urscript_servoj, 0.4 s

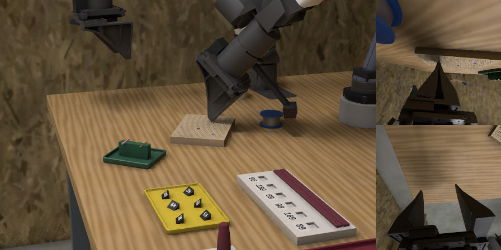R joints 0 25 75 80 89 -1, 397 -295 115, -1 2 -100, -2 100 2, 75. L joints 60 14 120 4 98 8, 290 -69 26, 45 -52 -73, 76 65 1, 1. Camera 754 938 373, -36 -88 -31, -93 38 0
servoj([0.0052, 0.4354, 1.3175, 1.3975, 1.5464, -0.0106]) # right
rq_move(0) # right
servoj([1.0515, 0.2431, 2.0907, 0.0648, 1.7024, 0.1321]) # left
rq_move(253) # left

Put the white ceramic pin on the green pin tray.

servoj([1.0535, 0.2350, 2.0790, 0.0930, 1.7067, 0.1321]) # left
rq_move(255) # left
